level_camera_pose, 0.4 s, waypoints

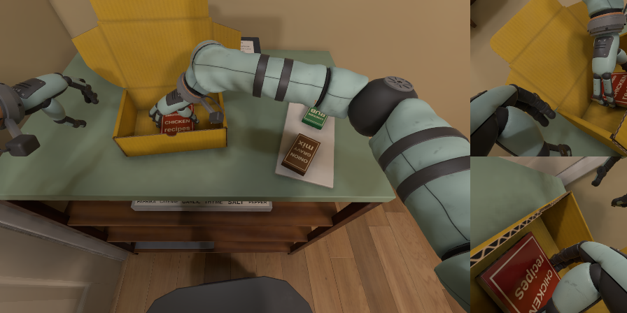R -138 395 362, -6 96 26, -99 -3 -14, 81, tips 12 -11 103, 17 84 106, 4 84 106. L -278 290 290, 8 94 33, -22 34 -91, 36, tips 12 -15 104, 18 -64 105, 3 -63 105. Base. Camera 415, 2 84 55, 100 -3 0
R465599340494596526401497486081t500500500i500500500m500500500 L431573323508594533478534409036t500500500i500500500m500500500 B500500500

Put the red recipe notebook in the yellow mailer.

R465600340494596526401497486067t500514503i500490501m500495500 Lt499500500
